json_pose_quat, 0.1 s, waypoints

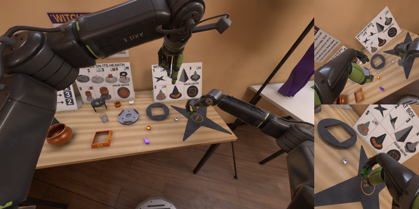R 588 -250 72, -1 1 -100, 96 29 -1, 17, tips 15 30 124, 24 62 125, 6 62 125, -10 43 56, -22 42 50. L 485 -85 387, 0 0 -100, -100 0 0, 47, tips 15 -15 124, 24 -76 125, 6 -79 125, -10 -40 66, -21 -39 59. Base. Head -3 41. Camera 108 -7 577, 75 -4 -66, -5 -100 0
{"right": {"position": [0.588, -0.250, 0.072], "rotation": [0.008, -0.596, -0.803, 0.000], "gripper": 0.017, "thumb": [0.015, 0.030, 0.124], "index": [0.024, 0.062, 0.125], "middle": [0.006, 0.062, 0.125], "ring": [-0.010, 0.043, 0.056], "little": [-0.022, 0.042, 0.050]}, "left": {"position": [0.485, -0.085, 0.387], "rotation": [0.000, -0.707, 0.707, 0.001], "gripper": 0.047, "thumb": [0.015, -0.015, 0.124], "index": [0.024, -0.076, 0.125], "middle": [0.006, -0.079, 0.125], "ring": [-0.010, -0.040, 0.066], "little": [-0.021, -0.039, 0.059]}, "base": [0.000, 0.000, 0.000], "head": [-0.049, 0.721]}

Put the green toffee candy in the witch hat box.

{"right": {"position": [0.595, -0.276, 0.074], "rotation": [0.010, -0.606, -0.795, 0.000], "gripper": 0.003, "thumb": [0.016, 0.040, 0.122], "index": [0.023, 0.057, 0.124], "middle": [0.006, 0.058, 0.123], "ring": [-0.010, 0.043, 0.055], "little": [-0.021, 0.042, 0.050]}, "left": {"position": [0.485, -0.084, 0.387], "gripper": 0.042, "index": [0.024, -0.077, 0.125]}, "head": [-0.054, 0.720]}
